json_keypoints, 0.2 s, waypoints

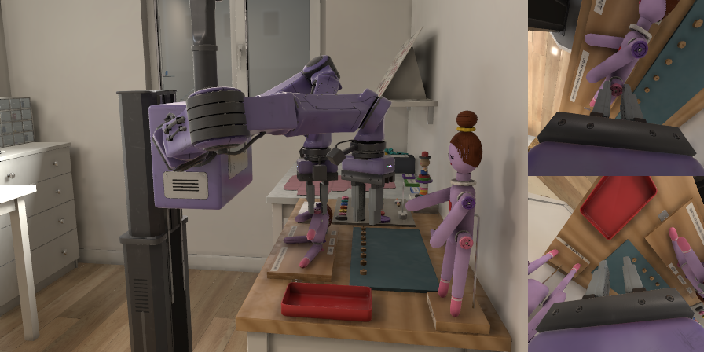R 457 -240 168, 0 0 -100, -84 54 0, 27. L 336 -27 126, 1 -1 -100, 96 27 1, 21. Base. Camera 451 -1228 438, -20 96 -19, 98 20 -2
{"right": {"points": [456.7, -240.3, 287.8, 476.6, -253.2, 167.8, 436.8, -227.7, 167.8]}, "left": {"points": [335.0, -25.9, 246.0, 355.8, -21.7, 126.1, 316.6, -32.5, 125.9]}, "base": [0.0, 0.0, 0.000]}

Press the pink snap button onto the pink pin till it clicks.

{"right": {"points": [457.6, -240.3, 287.5, 477.4, -253.2, 167.5, 437.5, -227.7, 167.5]}, "left": {"points": [334.9, -25.5, 235.7, 345.5, -23.7, 115.7, 325.9, -29.0, 115.6]}}
